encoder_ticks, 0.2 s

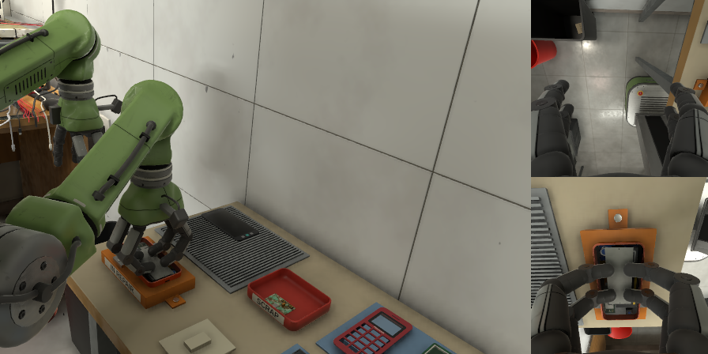R joints -33 -14 58 66 124 143 -22, 416 25 768, 0 0 -100, -100 0 0, 10, tips 18 -13 130, 18 12 129, -18 12 129, -18 -13 129. L joints 17 -36 89 59 59 -146 132, 422 300 826, 0 0 -100, 0 -100 0, 126, tips 18 74 147, 18 -74 147, -18 -74 147, -18 74 147. Torso joints 619. Base. Camera 103 -520 1205, 65 65 -40, 73 -67 10
1667,1889,2711,2801,3458,3672,1793,10,18,-13,130,18,12,129,-18,12,129,-18,-13,129,2236,1643,3058,2718,2716,384,3552,126,18,74,147,18,-74,147,-18,-74,147,-18,74,147,619,0,0,2048

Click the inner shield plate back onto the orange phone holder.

1667,1886,2727,2794,3446,3688,1782,13,18,-15,131,18,13,130,-18,14,130,-18,-14,131,2237,1642,3058,2719,2716,384,3552,126,18,74,147,18,-74,147,-18,-74,147,-18,74,147,620,0,0,2048
